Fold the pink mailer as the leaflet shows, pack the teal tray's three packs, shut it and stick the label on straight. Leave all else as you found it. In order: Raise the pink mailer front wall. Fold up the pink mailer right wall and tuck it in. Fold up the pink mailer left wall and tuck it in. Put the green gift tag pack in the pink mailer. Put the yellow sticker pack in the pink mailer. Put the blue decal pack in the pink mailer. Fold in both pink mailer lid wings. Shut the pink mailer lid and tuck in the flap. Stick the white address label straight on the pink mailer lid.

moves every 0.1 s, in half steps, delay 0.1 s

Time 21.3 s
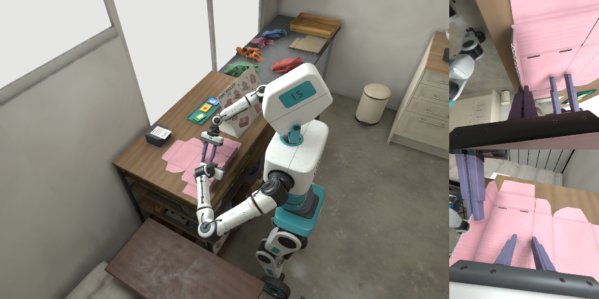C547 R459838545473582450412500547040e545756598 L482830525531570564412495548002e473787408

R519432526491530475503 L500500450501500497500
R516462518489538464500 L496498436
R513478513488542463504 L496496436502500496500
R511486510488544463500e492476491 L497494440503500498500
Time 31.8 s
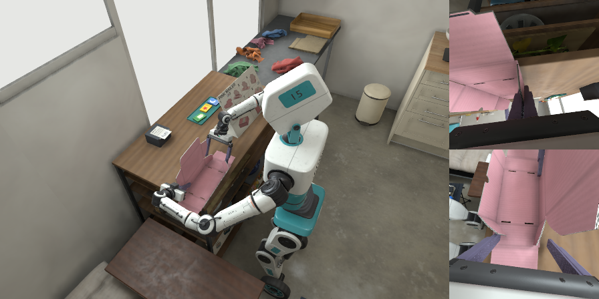C547 R474835546478591464413499549118e555763604 L436835504539556573412500547002e471788413

R515500478504494507460e505492504
R508500487502500506460e505492504
hold
hold
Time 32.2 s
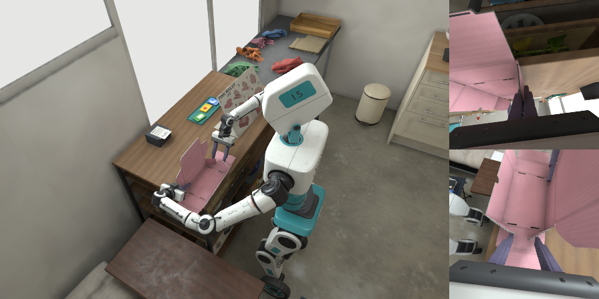C547 R476835543476590465412494547056e555762605 L436835504540556573412500548002e471788413

R499500496
R491500479501500502500
R483498459502500503500
R480498455503500508500
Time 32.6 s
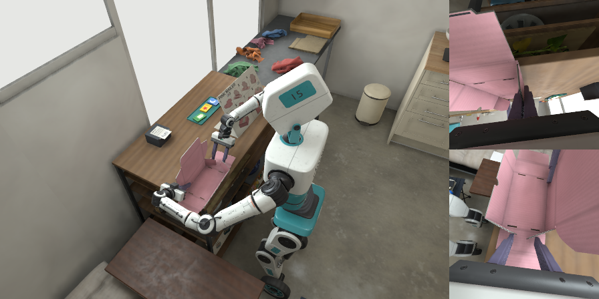C547 R474835538474590466412493547056e553762603 L436835504540556573412500548002e471788413

R479500461505498511500
R476502468506498513500
R471502471505500516500
R470502479505500516500
